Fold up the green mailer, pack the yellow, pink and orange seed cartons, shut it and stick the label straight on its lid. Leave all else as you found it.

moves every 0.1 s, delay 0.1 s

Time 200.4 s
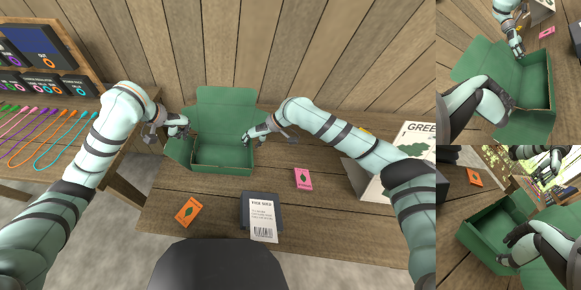C553 R534615333500600502400500510024t513520605i518558605m503557605e607575280 L472595325499600500422499437000t518463568i515460605m505463562e406594277 E500544

hold
hold
Lt500500507i499493502m500500504
Lt498507524i499480503m499496518
Lt496528535i501464502m499478536
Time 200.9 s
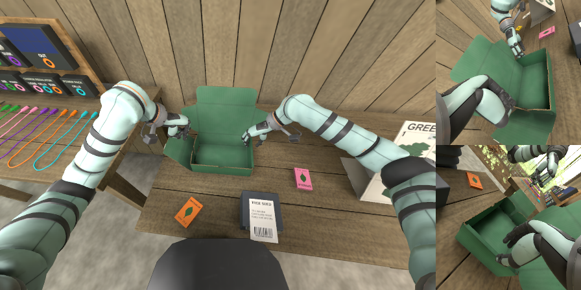C553 R534614333500600501400500509024t513520605i518558605m503557605e607575280 L472594325499600500422499437000t518463571i514456606m505463564e406594277 E500544

Lt496543529i502458498m499457538
Lt497540516i502471498m501456526
Lt499526502i502485497m499469509
Lt500512498i502492497m499485500
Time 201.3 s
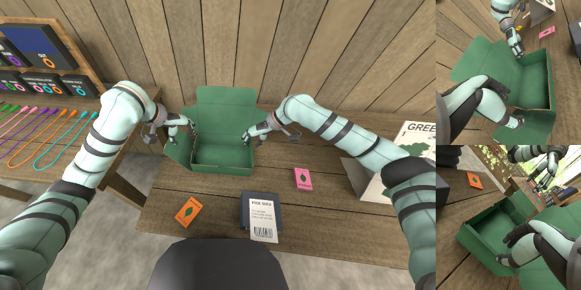C553 R534614333500600501400500509024t513520605i518558605m503557605e607575280 L472595325499600500422499437062t513498605i516419607m504429605e406594277 E500544

Li502494498m499490499
hold
Lt500502500i500499500m500496500
Lt499501500i500500501
